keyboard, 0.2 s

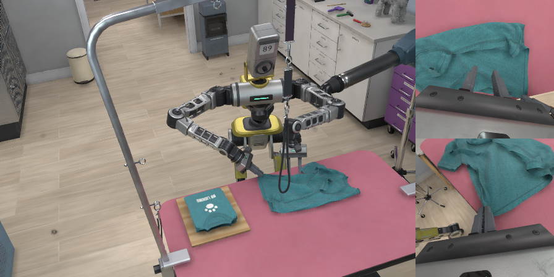R 150 1267 1508, 74 64 -21, -27 0 -96, 2. L 291 1188 1412, 2 94 -33, -98 8 16, 33. Base. Camera 2189, -4 57 82, 100 8 0

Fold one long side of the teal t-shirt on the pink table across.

R> x1 L> d22 w21 i5 e5 l2
